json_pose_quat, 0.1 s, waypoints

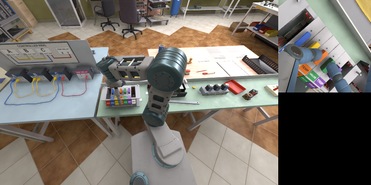R 474 257 207, 35 -2 -94, 7 -100 5, 18, tips 0 -19 157, 123 0 139, 0 18 157, -123 0 139. Base. Camera 13 157 738, 59 -6 -81, -10 -99 0
{"arm": {"position": [0.474, 0.257, 0.207], "rotation": [0.019, 0.983, 0.037, 0.179], "gripper": 0.018, "thumb": [0.000, -0.019, 0.157], "index": [0.123, 0.000, 0.139], "middle": [0.000, 0.018, 0.157], "ring": [-0.123, 0.000, 0.139]}, "base": [0.000, 0.000, 0.000]}

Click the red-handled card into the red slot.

{"arm": {"position": [0.479, 0.213, 0.212], "rotation": [0.027, 0.973, 0.166, 0.160], "gripper": 0.022, "thumb": [0.000, -0.020, 0.158], "middle": [0.000, 0.020, 0.158], "ring": [-0.123, 0.000, 0.138]}, "base": [0.000, 0.000, -0.001]}
